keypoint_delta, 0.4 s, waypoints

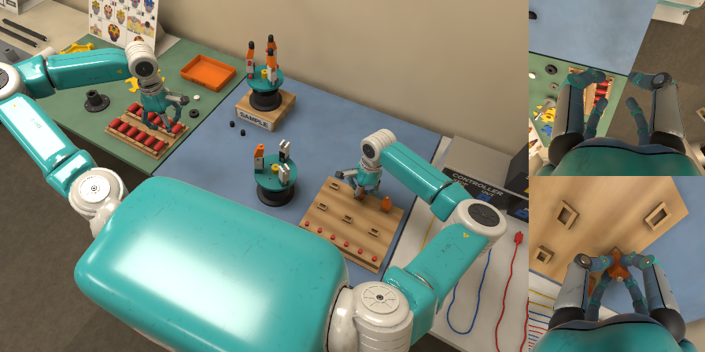R 278 886 558, -1 100 0, 54 0 84, 15, tips 0 -14 121, 14 0 122, 0 14 121, -15 0 121. L -304 708 683, 0 100 0, 48 0 -88, 44, tips 0 29 123, 29 0 123, 0 -29 123, -29 0 123. Base. Camera 932, -2 82 57, 100 2 0

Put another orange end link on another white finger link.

R500492500508500513492500487t500511493i482500489m500483489r518500490 L500499500503500496498500504t500500500i500500500m500500500r500500500 B500500500
